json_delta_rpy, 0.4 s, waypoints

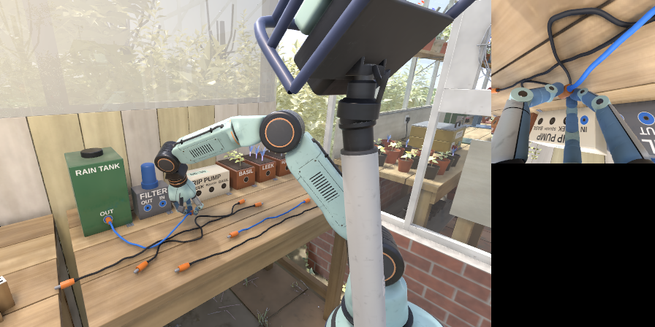R 547 117 71, 17 -34 -93, 93 36 4, 7, tips 0 -24 145, 1 2 147, -7 2 150. Base. Camera -129 603 527, 61 -72 -32, -76 -65 1

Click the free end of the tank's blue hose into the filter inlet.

{"arm": {"position": {"x": 35.9, "y": 22.0, "z": 1.0}, "rotation": {"roll": -0.2, "pitch": -5.4, "yaw": 28.0}, "grip": 0.36, "thumb": {"thumb_x": 0.0, "thumb_y": 34.4, "thumb_z": -21.5}, "index": {"index_x": -39.5, "index_y": -24.6, "index_z": -49.8}, "middle": {"middle_x": 47.6, "middle_y": -24.8, "middle_z": -56.8}}, "base": {"forward": -0.1, "left": -0.1, "turn_left": 0.0}}
